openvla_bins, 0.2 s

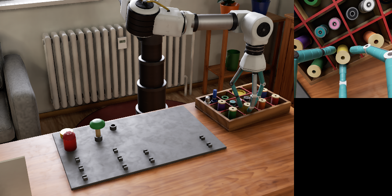R 358 30 1316, 2 89 46, 87 22 -45, 32, tips 0 -23 199, 19 11 199, -19 11 199. Base. Camera 1534, -1 -89 -46

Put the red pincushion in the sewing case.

128 128 128 128 128 128 53 128 127 128 130 129 128 128 128 128 128 128 128
